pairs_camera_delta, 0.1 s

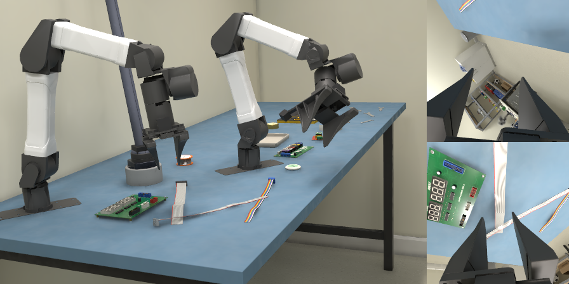R -105 48 1371, 20 97 15, 96 -22 18, 44. L 255 -16 1475, -7 76 -65, 75 47 47, 75. Camera 1225, -6 -98 -20

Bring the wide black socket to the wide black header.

R: position x=+9 y=+0 z=+54 rotation rx=+1.4 ry=+3.6 rz=+5.2 | L: position x=+0 y=+0 z=+0
